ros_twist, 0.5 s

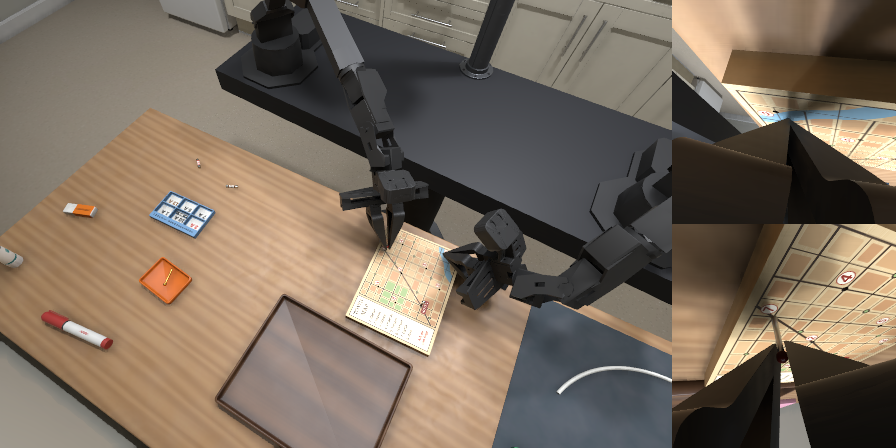R 416 59 44, 51 47 -72, -68 73 0, 4. L 370 161 30, -18 -75 -63, 98 -22 -1, 0. Camera 704 138 610, -42 -27 -87, -54 84 -1

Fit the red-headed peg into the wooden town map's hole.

right_twist: {linear: {x: 0.000, y: 0.000, z: 0.000}, angular: {x: 0.00, y: 0.00, z: 0.01}}
right_gripper: {position: 0.022}
left_twist: {linear: {x: 0.000, y: 0.000, z: 0.000}, angular: {x: 0.00, y: 0.00, z: 0.00}}
left_gripper: {position: 0.000}
